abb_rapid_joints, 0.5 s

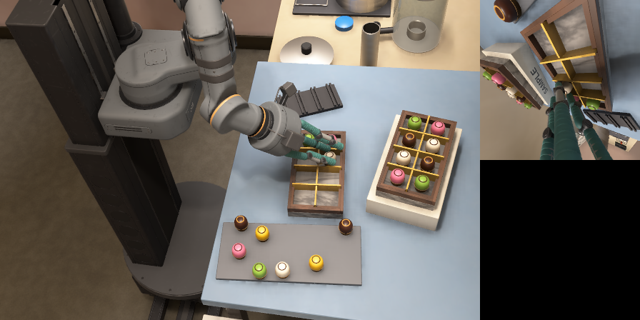R joints -21 90 23 136 53 57 -77, 491 -105 913, 64 28 -71, -66 -28 -70, 28. Torso joints 701. Base. Camera 571 -888 1947, -21 57 -80, 97 19 -12
MoveAbsJ [-21.1,90.1,23.0,135.9,52.9,57.3,-76.7], vmax, fine, tool0;
g_MoveTo 27.6;
Set_torso [700.6];
Set_base [0.0,0.0,0.0];

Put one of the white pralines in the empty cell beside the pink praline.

MoveAbsJ [-21.5,90.4,22.9,136.1,53.4,56.9,-77.3], vmax, fine, tool0;
g_MoveTo 42.6;
Set_base [0.0,0.1,0.0];
